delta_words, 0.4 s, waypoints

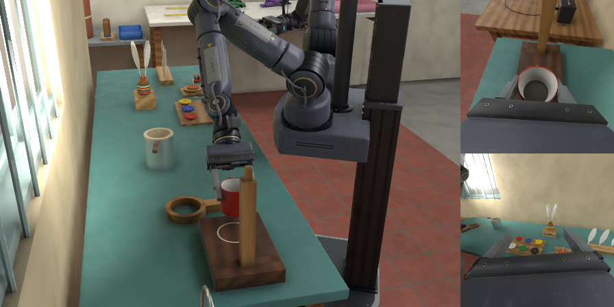R 95 437 2069, -87 7 -49, -49 -6 87, 110. L 12 602 1042, 15 65 -74, -98 -1 -21, 70. Base. Camera 714, 0 43 90, 100 0 0

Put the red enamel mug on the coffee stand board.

R near 1 tipaway 0 L down 15 near 45 close 10 B500500500
